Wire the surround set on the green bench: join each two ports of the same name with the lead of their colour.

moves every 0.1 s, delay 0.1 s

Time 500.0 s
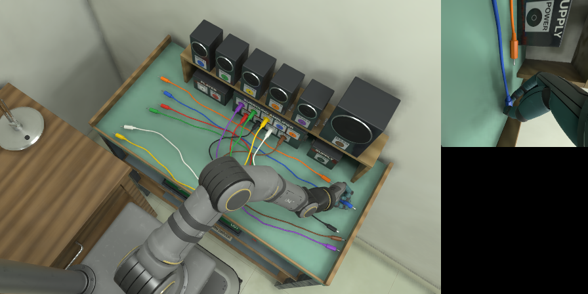C568 R594765312561572466553495585001t512528604i514549605m506536561e504670298

Rm500500497
R500496500500498500500
R499492500500496500500i501495498m500500497
R494485499500491500500
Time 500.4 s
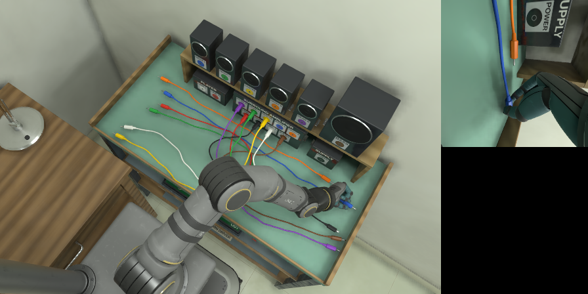C568 R594765312561572466553495585002t512528604i513549605m506536557e504670298

R487480498500487501500
R474478496500482501500
R462479496500478501500
R453480495500476501500t502507498i501494498m500501499
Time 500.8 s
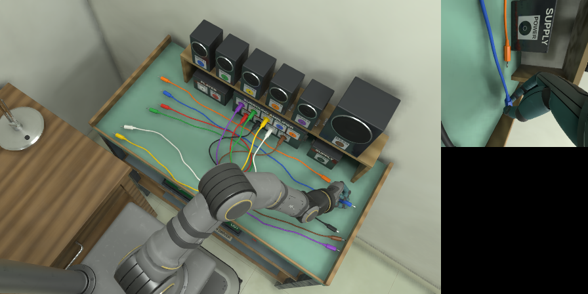C568 R591759312564572474542495591002t512528604i514549605m506536555e503663292

R449481495500475501500t502508498i501493498
R447482495500475501500t502510497i501491497m500501498
R447482495500475501500t501511497i501490497
R448482497500474501500t501512496i502489496
